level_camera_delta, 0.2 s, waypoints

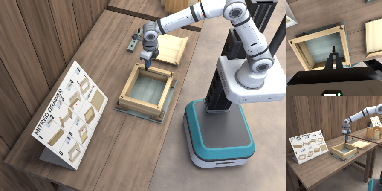R 61 1131 1020, 0 100 -1, 48 0 88, 8. Base. Camera 1303, 2 81 59, 100 -3 0

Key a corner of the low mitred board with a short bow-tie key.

R515495440500469500492 B500500500
